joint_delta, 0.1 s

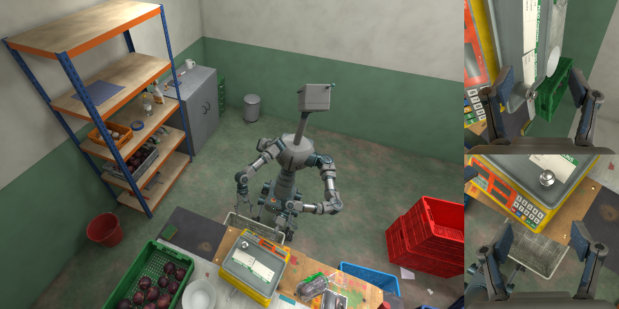R joints 154 -24 145 83 -109 -63 110, 665 -181 157, 49 28 -83, 50 -86 0, 75. L joints 95 21 -74 90 -148 71 152, 726 21 79, 87 -14 -48, 47 -7 88, 70. Torso joints 213. Base. Camera 1323 -8 1419, -63 -24 -74, -36 93 0

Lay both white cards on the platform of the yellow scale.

R499500500499500500500500 L514535519562526542497502 B500500500
